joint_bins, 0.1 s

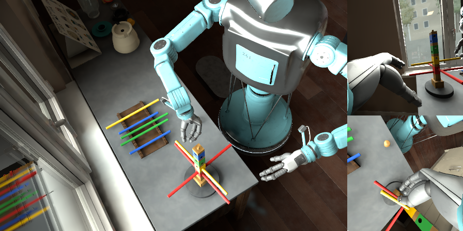R joints 94 17 -72 76 86 -86 -108, 605 -50 918, 61 9 -78, -74 40 -54, 14, tips 15 33 124, 24 62 125, 6 61 125. L joints 31 81 -44 119 122 8 -15, 527 268 895, 40 -64 -65, -87 -4 -49, 96, tips 15 12 123, 21 -106 124, 4 -106 125. Torso joints 214. Base. Camera 1021 340 2094, -35 -37 -86, -58 80 -11

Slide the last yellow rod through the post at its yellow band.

123 144 134 137 136 131 141 36 128 128 128 128 128 128 128 128 128 129 129 128 129 129 128 128 255 128 128 128 128 128 128 128 128 128 127 128 128 128
